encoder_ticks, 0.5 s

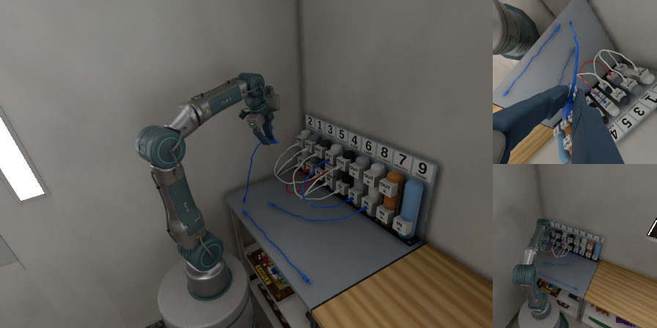R joints -19 -10 94 1 78 81, 420 139 409, 28 12 -95, 84 45 30, 12. Torso joints 38. Base. Camera -56 -765 867, 33 82 -48, 89 -43 -13
1831,1936,3120,2061,2937,2971,12,38,0,0,2048

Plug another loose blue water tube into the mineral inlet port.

2058,2017,3202,2177,2824,2554,10,38,0,0,2048
